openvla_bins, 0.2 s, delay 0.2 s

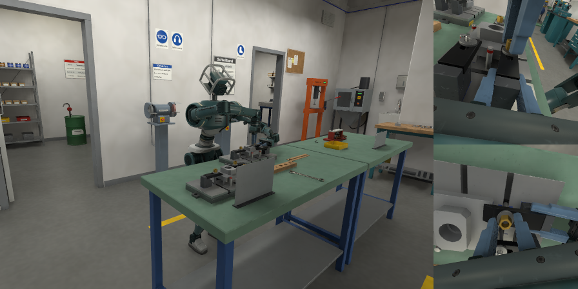R 268 -15 1804, -4 97 23, 46 -19 87, 26. L 307 16 1847, -75 33 -58, -65 -19 73, 30. Base. Camera 502, 3 -97 -23

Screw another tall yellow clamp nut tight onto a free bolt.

128 128 128 128 122 126 60 128 128 128 128 128 128 0 128 128 128
